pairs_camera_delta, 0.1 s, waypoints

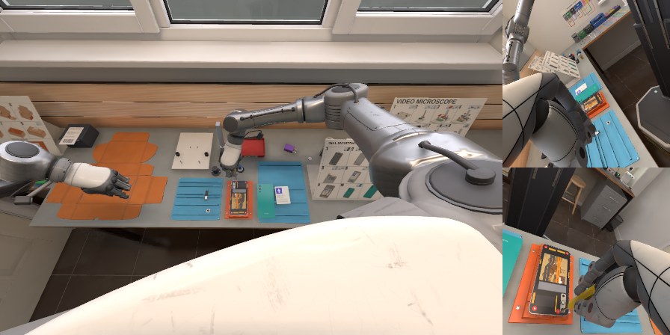R -73 18 801, -1 49 87, -41 79 -45, 4, tips 17 38 134, 26 58 135, 8 59 135, -11 38 70. L -407 89 589, 17 49 85, -99 9 15, 0, tips 23 -48 87, 19 -52 135, 6 -47 80, -11 -44 71. Base. Head -18 60. Camera 829, 0 -50 -87

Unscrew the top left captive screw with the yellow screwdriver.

R: position x=+1 y=+0 z=+0 rotation rx=+0.5 ry=+22.5 rz=+40.2 grip=-4 thumb thumb_x=+3 thumb_y=+17 thumb_z=-6 index index_x=-2 index_y=-9 index_z=-3 middle middle_x=-1 middle_y=-11 middle_z=-5 ring ring_x=+0 ring_y=+0 ring_z=+0 | L: position x=+0 y=+0 z=+0 rotation rx=+0.0 ry=+0.0 rz=+0.0 thumb thumb_x=+0 thumb_y=+0 thumb_z=+0 index index_x=-1 index_y=+0 index_z=+0 middle middle_x=+0 middle_y=+0 middle_z=+0 ring ring_x=+0 ring_y=+0 ring_z=+0 | base forward=+0 left=+0 turn_left=+0.0 | head pan=+0.1 tilt=+0.0
